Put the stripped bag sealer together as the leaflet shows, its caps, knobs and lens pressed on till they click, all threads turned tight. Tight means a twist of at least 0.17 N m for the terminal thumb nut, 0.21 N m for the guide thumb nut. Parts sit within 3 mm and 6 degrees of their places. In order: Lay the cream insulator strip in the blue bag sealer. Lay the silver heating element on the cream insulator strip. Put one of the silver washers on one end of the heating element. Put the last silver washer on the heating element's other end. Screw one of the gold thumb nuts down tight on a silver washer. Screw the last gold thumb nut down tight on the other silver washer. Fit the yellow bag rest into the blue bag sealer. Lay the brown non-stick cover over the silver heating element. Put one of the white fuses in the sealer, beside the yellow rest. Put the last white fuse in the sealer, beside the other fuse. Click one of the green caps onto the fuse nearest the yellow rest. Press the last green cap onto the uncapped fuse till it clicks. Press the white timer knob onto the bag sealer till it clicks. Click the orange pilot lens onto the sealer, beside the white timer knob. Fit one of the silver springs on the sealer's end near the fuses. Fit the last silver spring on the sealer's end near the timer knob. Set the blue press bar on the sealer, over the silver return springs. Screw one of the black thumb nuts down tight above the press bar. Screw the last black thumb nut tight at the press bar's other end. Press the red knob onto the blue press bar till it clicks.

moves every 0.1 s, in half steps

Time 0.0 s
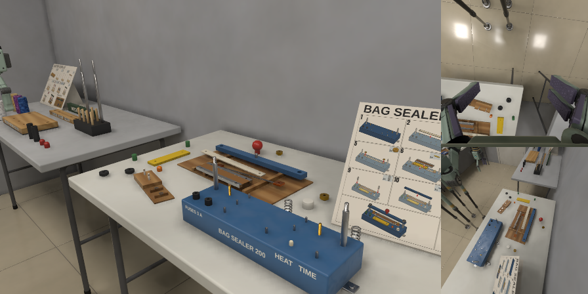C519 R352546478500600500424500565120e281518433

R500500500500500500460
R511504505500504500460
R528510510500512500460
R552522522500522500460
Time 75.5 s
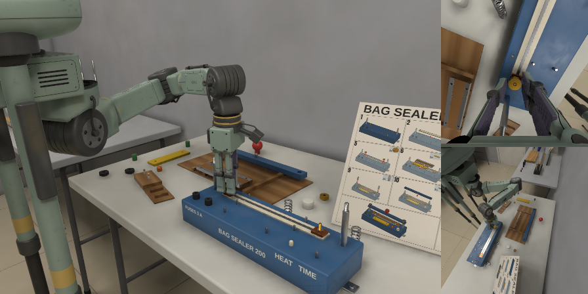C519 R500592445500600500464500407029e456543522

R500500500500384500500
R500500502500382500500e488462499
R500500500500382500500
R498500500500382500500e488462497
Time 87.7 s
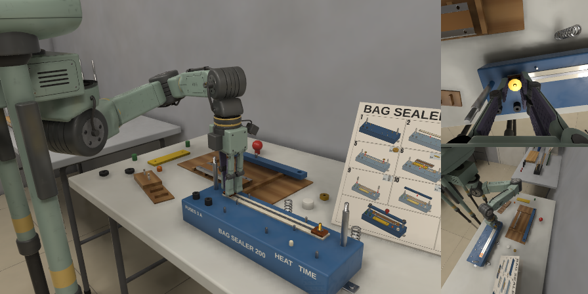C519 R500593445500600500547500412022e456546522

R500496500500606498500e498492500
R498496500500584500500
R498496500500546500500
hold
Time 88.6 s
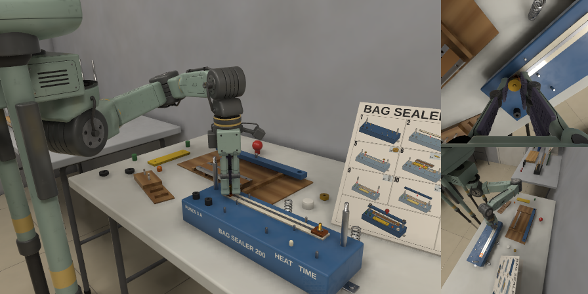C519 R501593445501600500502500400022e456546522

R498496502500502502507
hold
hold
hold
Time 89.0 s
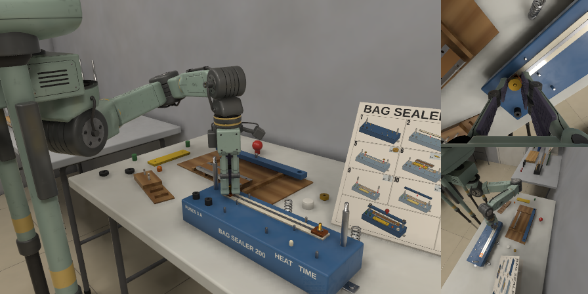C519 R500592445500600500502500400029e456546522

R498498500500500500500
R500492500
R502474500500498500500e501480496
R518456504500488500516e504460491
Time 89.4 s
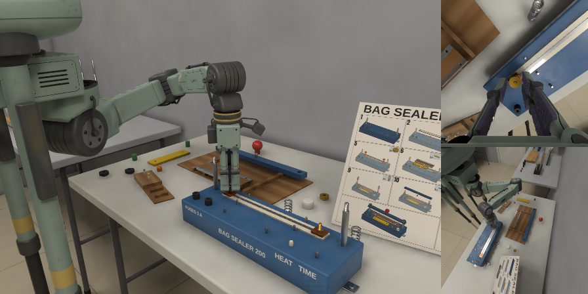C519 R501589445500600500503500400029e456544522

R546444512500468500500e499426487
R573456520500448500500e507426479
R594480527500434500500e520452476
R602504529500428500500e532480474
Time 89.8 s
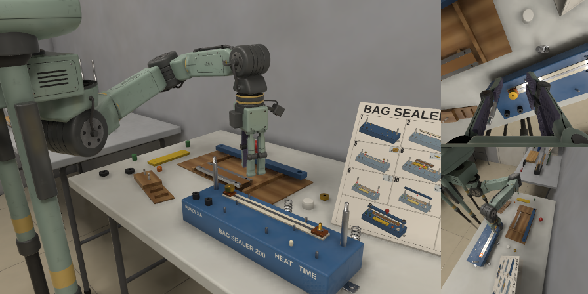C519 R514581448500600500533500406045e458532518

R606512530500426500500e537488473
R606512530500426498500
R606514530500426498500
R604516529500426498500e547500463
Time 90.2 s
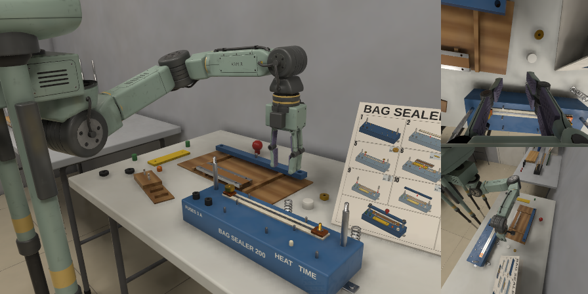C519 R535584454499600500576500435045e467531512

R606516530500426498500e550500458
R606518530502426498500e554504452
R602524529502428498500e554514451
R583530523500442498500e544516459
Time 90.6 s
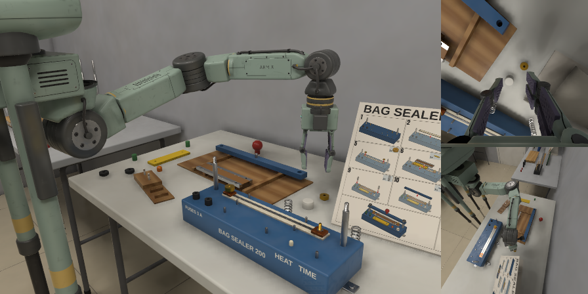C519 R559588461499600500599501487045e478532502

R554536514500462498500e528522475
R525532508503482497500
R508518502503494497500
R502506500500498498500
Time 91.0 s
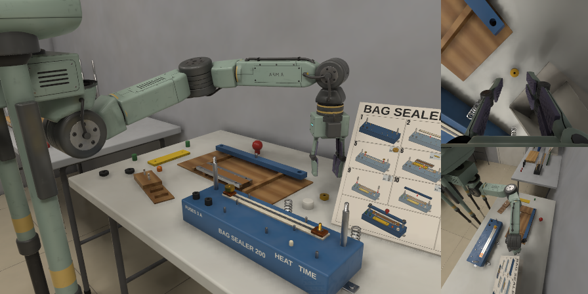C519 R564592462500600500600500499045e482535499

hold
hold
hold
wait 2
R498520500
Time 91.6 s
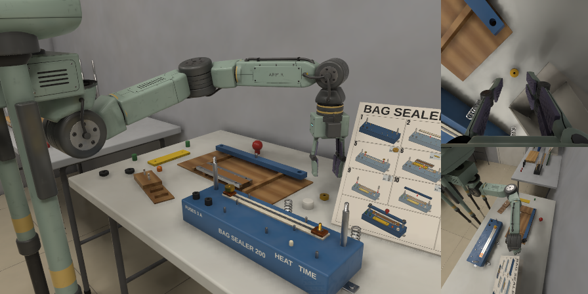C519 R564592462500600500600500499045e482535499

R498544498
R500568498e503530505
R500574498e505532503
R500564498e503528503
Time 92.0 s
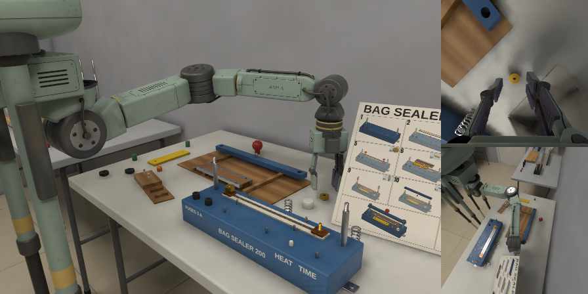C519 R564604462500600500600500499045e482541500

R500542500
R500520500
hold
hold
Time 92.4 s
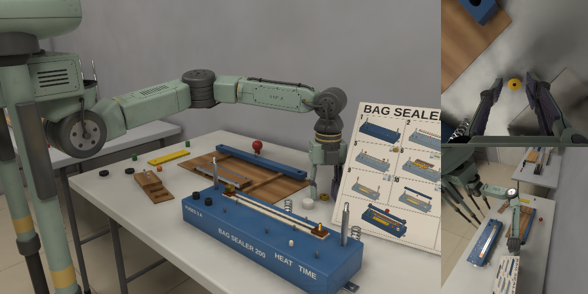C519 R564610462500600500600500499045e482543500

R500500500500500500471
hold
hold
hold
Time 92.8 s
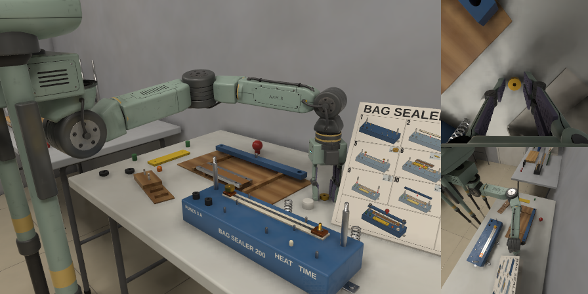C519 R564610462500600500600500499031e482544500

hold
hold
hold
R500500500500500500492
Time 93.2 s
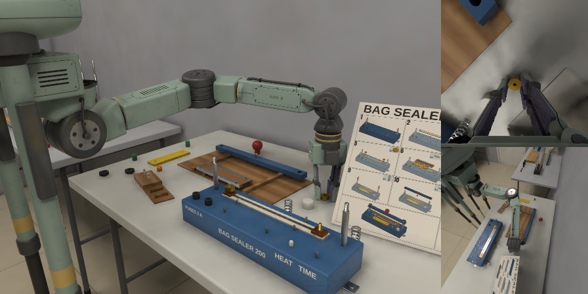C519 R564610462500600500600500499022e482544500

hold
hold
hold
hold
R500480500
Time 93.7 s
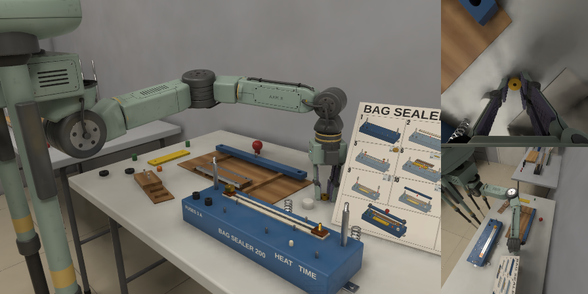C519 R564610462500600500600500499022e482544500

R500458500
R500426500
R498406498500498500500e496450491
R492398492500482500500e494442490
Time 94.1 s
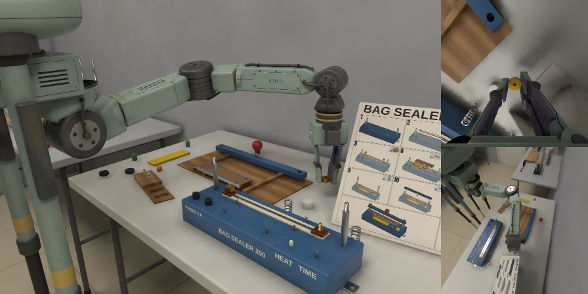C519 R564594462500600500600500501022e482537500

R482404482500460502500e490444492
R471434473500438502500e486456497
R467462466500424500500e485466501
R471486463500418500500e490474500
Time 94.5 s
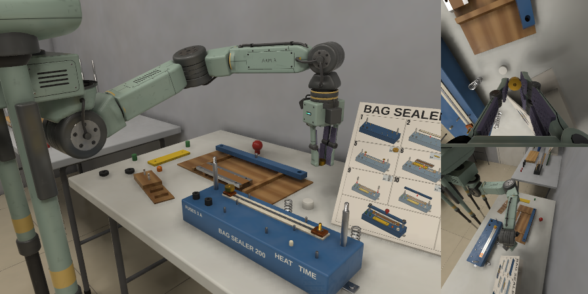C519 R558582456501600500590499544022e479528499

R478496460500418502500e497480493
R484500460500414502500e501480488
R491498459500416500500e508502490
R495496460500416500500
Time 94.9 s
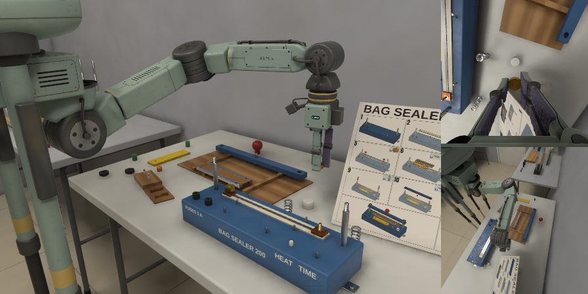C519 R555582447500600500548500588022e479525497

R495498458498418500500
R497498458498416500500
R497498458500416500500e516506483
R499498459500418500500e517504479
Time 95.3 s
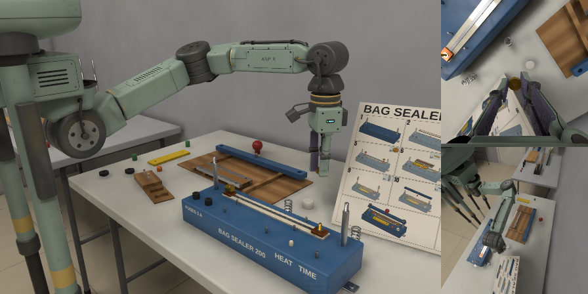C519 R554581439500600500491500600022e482525494

R501498459500418500500e513494476
R501496457500416500500e514492474
R501496457500416500500e519508478
R504498456498414500500e517506477
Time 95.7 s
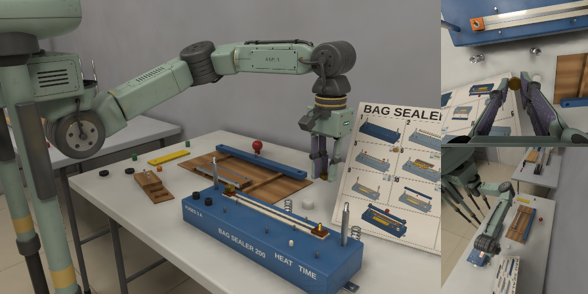C519 R554581430500600500436500577022e485525489

R503500458498416500500e514494472
R503498458500418500500
R503496458500416500500e518506473
R503498458500416500500e518508473
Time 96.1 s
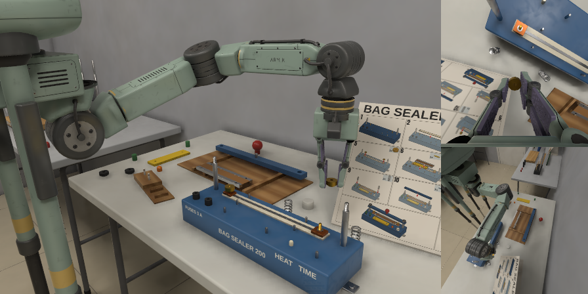C519 R555580421500600500404500528022e488524483

R503500458500416500500
R504498456500416498500
R505496460500420498500
R503498468500436500500e506486473
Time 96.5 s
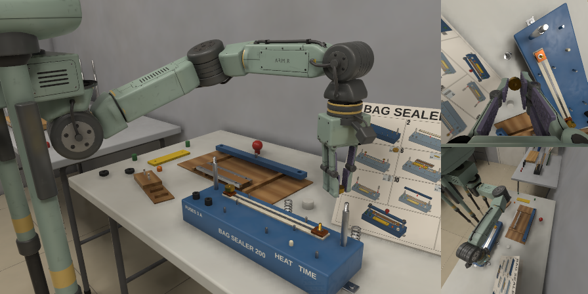C519 R556580413500600500404500471022e491524477

R503498478500456500500
R501498488498476500500
hold
hold
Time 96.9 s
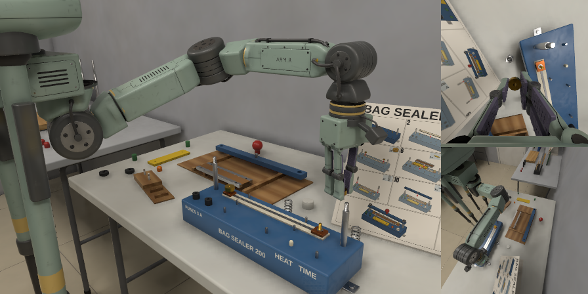C519 R556580410500600500410500457022e492522474

hold
B495500500
B483500500
R500498500502500500500 B467500501
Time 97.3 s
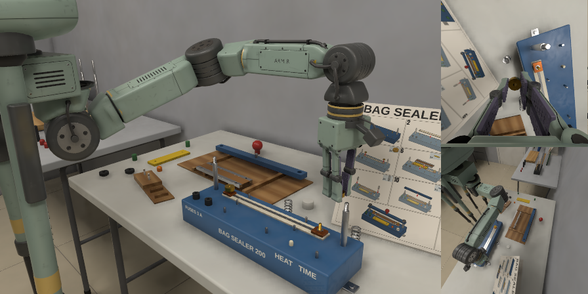C519 R553580408500600499410499457022e490522473

B458500501
B460500501
B473500500
hold
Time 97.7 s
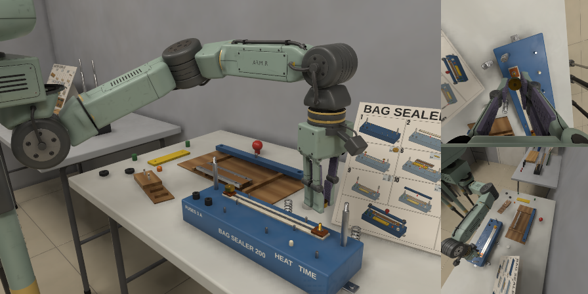C519 R542579398500600501410501457022e479522462

hold
hold
hold
hold
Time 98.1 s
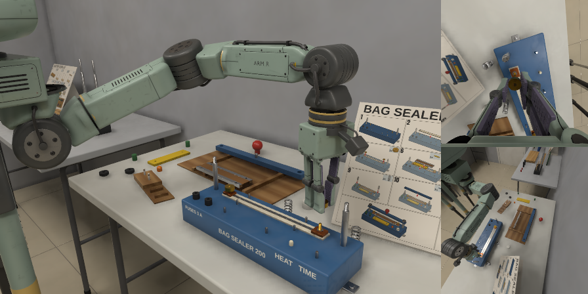C519 R543580399500600500410500457022e479522462

hold
hold
R500510500
R500518500
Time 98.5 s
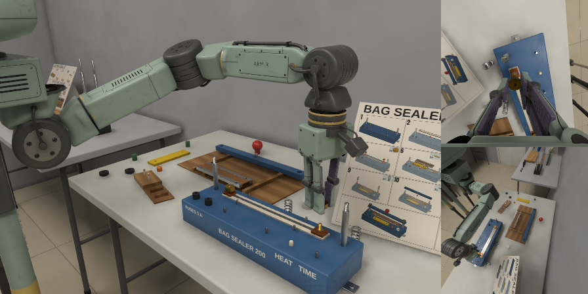C519 R543580399500600500410500457022e479522462

R500526500
R500522500
R500514502
hold
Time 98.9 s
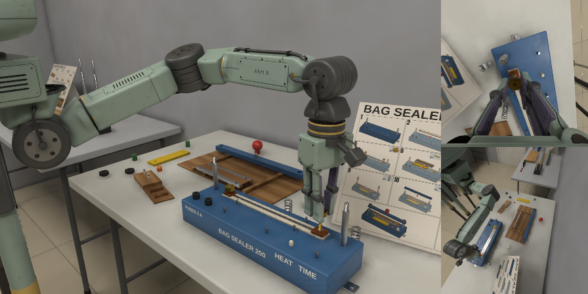C519 R543585399500600500410500457022e479524463

R500500500
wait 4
R500510500
R500518500
R502522500
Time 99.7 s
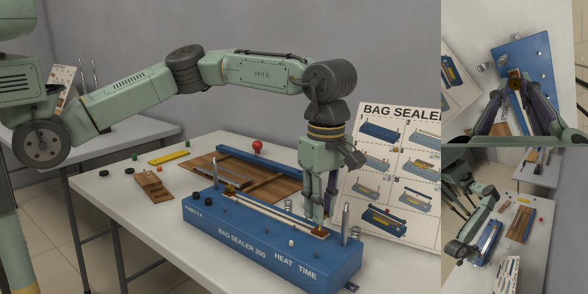C519 R543586399500600500410500457022e479525463

R502518500
R500514500
R498514500
R500514500
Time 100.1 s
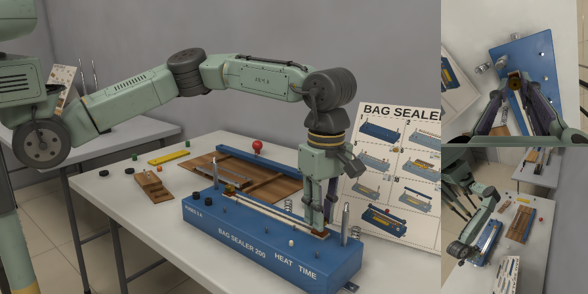C519 R543590399500600500410500457022e480527463

R500512500
R500506500
hold
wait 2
R498502500500506500500
